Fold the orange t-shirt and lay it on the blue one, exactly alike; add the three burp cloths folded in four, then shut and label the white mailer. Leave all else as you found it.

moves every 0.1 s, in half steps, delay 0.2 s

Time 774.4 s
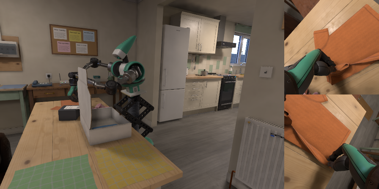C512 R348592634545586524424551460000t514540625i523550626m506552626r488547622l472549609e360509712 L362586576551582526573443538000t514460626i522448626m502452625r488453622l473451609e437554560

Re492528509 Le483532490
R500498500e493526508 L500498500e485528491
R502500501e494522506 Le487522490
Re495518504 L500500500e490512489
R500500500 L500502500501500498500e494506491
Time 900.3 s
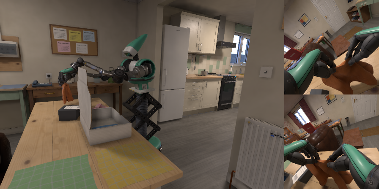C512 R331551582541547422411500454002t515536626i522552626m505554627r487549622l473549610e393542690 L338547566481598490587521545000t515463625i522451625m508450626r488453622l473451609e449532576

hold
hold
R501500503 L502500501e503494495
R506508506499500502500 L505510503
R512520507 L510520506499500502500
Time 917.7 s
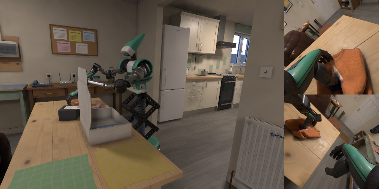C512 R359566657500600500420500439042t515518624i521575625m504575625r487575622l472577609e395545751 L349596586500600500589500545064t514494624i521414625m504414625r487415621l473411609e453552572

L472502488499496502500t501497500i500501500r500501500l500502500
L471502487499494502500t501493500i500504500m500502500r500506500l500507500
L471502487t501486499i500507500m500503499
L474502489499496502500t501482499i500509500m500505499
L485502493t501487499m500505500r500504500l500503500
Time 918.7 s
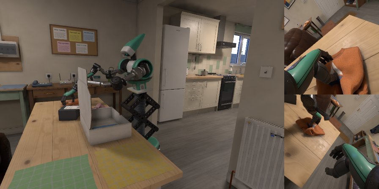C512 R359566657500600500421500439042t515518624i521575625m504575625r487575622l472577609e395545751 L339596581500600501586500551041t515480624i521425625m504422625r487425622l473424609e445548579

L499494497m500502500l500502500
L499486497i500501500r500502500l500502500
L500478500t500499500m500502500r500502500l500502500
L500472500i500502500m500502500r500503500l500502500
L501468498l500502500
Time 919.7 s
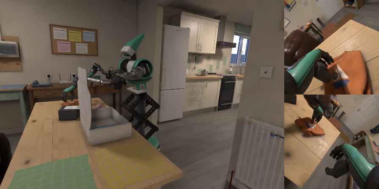C512 R359566657500600500420500439042t515518624i521575625m504575625r487575622l472577609e395545751 L339587581500600500587500549038t515481625i521428625m504427625r487432622l472430610e445545577

L501470494500510500500i500496500l500497500
L500474493500508500500t500502500l500497500
L500478493500508500500
L500480493500506500500l500498500
L500486496
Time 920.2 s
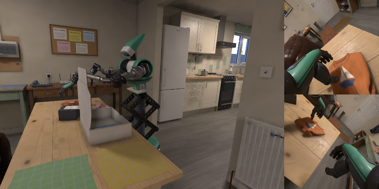C512 R358566657500600500420500439042t515518624i521575625m504575625r487575622l472577609e395545751 L339579579500600500591500541061t515491625i521415625m504415625r487414622l473414610e445542574

hold
Ll500499499
Ll499498499
Lt500498500i500503500m500503500r500503500l500500499
L493504503500502500500t500492500i500509500m500508500r500508500l500505499
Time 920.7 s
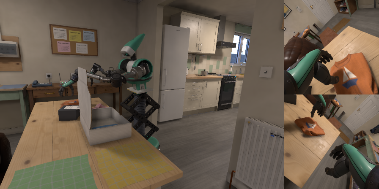C512 R358566657500600500420500439042t515518624i521575625m504575625r487575622l472577609e395545751 L339576578500600500592500538062t515492625i521415625m504415625r487414622l473412609e445540574

L487506506499502502500t500489500i500512500m500512500r500512500l500508499
L481506507499502502500t500489500i500512500m500512500r500512500
L482508506499502502500t500490500i500505500m500505500r500505500l499508499
L481512507499502502500t500497500i500505500m500505500r500506500l499505500
L480512506499502502500t500497500l500505500
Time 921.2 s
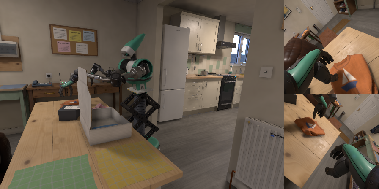C512 R358566657500600500420500439042t515518624i521575625m504575625r487575622l472577609e395545751 L336577579499600500593501537042t515483625i521426625m504426625r487425622l473421609e444540576

L480514506499504502500t500498499i500502500m500501500l500504500
L481516507t501486497i500507499m500503499
L484516507499502502500t500498500i500501500m500501500
L487518506498502503500t501491498i500505499m500503499
L490520505t499505501i500497500m500500501
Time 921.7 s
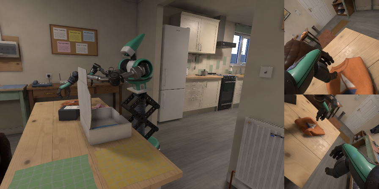C512 R358566657500600500420500439042t515518624i521575625m504575625r487575622l472577609e395545751 L331581581498600499594502535029t515475624i521432625m504430625r487431622l472428609e440539581

L492522505499502502500
L492520505
L493522503
L496522502
L496522502
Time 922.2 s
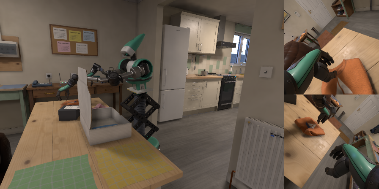C512 R358566657500600500420500439042t515518624i521575625m504575625r487575622l472577609e395545751 L328587582497600498594504533028t515474624i521432625m504431626r487431622l472429609e438540585

L497522501
L499522502
L499520502
L500516500
L500508500
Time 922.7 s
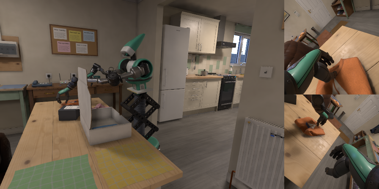C512 R358566657500600500420500439042t515518624i521575625m504575625r487575622l472577609e395545751 L327593583496600498594504533029t515475624i521431625m504431626r487431622l472429609e437541589

hold
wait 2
L500502500
L500504500
L500504500t500500501
L500506500
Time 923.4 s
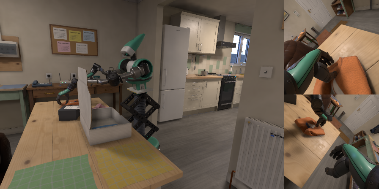C512 R358566657500600500420500439042t515518624i521575625m504575625r487575622l472577609e395545751 L327595583496600498594504533029t515475624i521431625m504431626r487431622l472429609e437541590

hold
hold
L500506500t501501500
hold
L500508500
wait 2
Lt501501500
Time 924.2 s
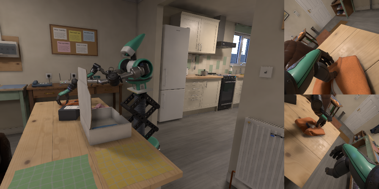C512 R359566657500600500421500439042t515518624i521575625m504575625r487575622l472577609e395545751 L327596583497600498594504533029t515475625i521431625m504431626r487431622l472429609e436541591

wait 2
Lt501500500m500502499r500502500l500501500
L503506499t501496500i500503500m500506499r500506500l500505500
L504506500
L504506500t500496500r500506500l500505500
L503506502t500496500i500503500m500504500r500506500l500505500
L504506500t500496500i500503500m500504500r500506500l500505500
L504506500t501496500i500503500r500506500l500505500
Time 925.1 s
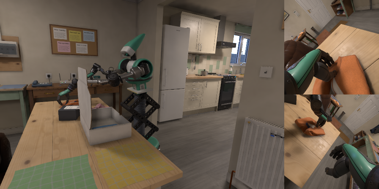C512 R359566657500600500421500439042t515518624i521575625m504575625r487575622l472577609e395545751 L328596583496600498594504533021t514472624i521434625m504437625r487438622l472434609e437542589

L504506500t501496500i500503500m500504500r500506500l500505500
L506506501t501496500i500503500m500504500r500506500l500505500
Lt501496500i500503500m500504500r500506500l500505500
L504506500t501496500i500504500m500504500r500506499l500505500
Lt501496500m500504500r500505499l501505500
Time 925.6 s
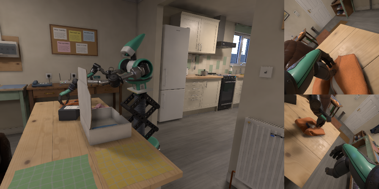C512 R359566657500600500421500439042t515518624i521575625m504575625r487575622l472577609e395545751 L329596584496600498594504533010t514467624i521439625m504443625r487447622l472442609e438543588

Lt501496500i500504500m500504500l501505500
L500506500t500496500i500504500m500504500l500505500
Lt500495500i500504500m500504500
Lt500495500i500504500m500505500l500502500
Lt501495500i500504500
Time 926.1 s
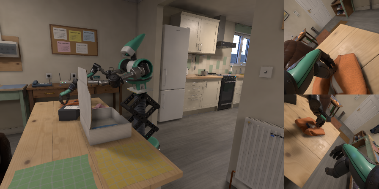C512 R359566657500600500420500439042t515518624i521575625m504575625r487575622l472577609e395545751 L329596584496600498594504533000t514462624i521444625m504449625r487453621l472450609e439544587

Lt501494500i500504500
Lt501493500i500505500
Li500505499
L501508498i500502499
L501504498t503479492i499510496m501506497
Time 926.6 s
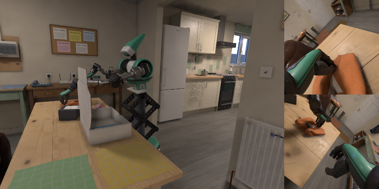C512 R359566657500600500420500439042t515518624i521575625m504575625r487575622l472577609e395545751 L329596584496600498594504533000t514459626i521449626m504452626r487453621l472451609e439544587

L501492498t505466484i498517493m501509495
L503480499t506459477i497522489m501512493
L504468500501498503500t506462479i497523489
L506464501
L508464502499498502500
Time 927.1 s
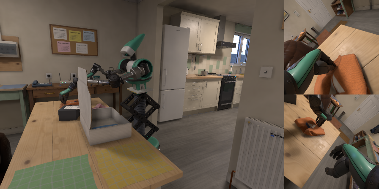C512 R358566657500600500420500439042t515518624i521575625m504575625r487575622l472577609e395545751 L330593584496600498594504533000t514452624i522449626m504452626r487453621l472451609e439544586

L510462503499498502500
L511462502
L512462503501500503500t501505500i499501499m499498499r500496500l500496500
L516458505500498504500
L519458507
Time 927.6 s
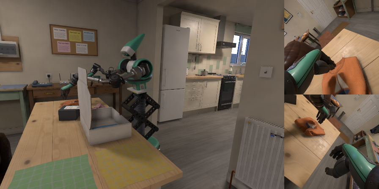C512 R358566657500600500421500439042t515518624i521575625m504575625r487575622l472577609e395545751 L332583584494600498594506535000t514452624i522448626m505452626r487453621l472451609e442543581

L523456509t502486493i499511496m499503498
L526458511499500502500t502481491i499513495m500504498
L528460512t501490496i499508497m500501499e515494476
L532464512499498502500t500501500i499502499m500499501
L534466514499498502500
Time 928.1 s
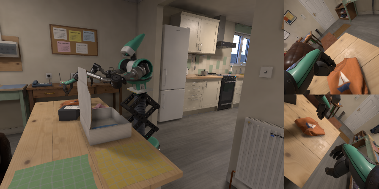C512 R358566657500600500421500439042t515518624i521575625m504575625r487575622l472577609e395545751 L338572587491600497593510536000t514452622i523449626m504451624r487449621l472447609e445543575

L537470516499498502500m499499501
L541468518
L546470521500498500500
L549474523499498502500
L549480523499498502500
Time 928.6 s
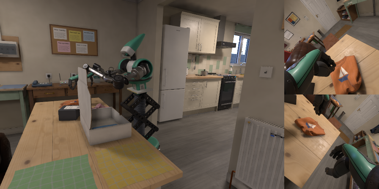C512 R358566657500600500421500439042t515518624i521575625m504575625r487575622l472577609e395545751 L348562590489599496592512537000t514455623i523448626m503451625r487449621l472447609e450543569

L550486521500496500500t500500499i500502500
L550494521500496500500e521504485
L551502524m500499500
L552508522501498498500i499502499
L552514522
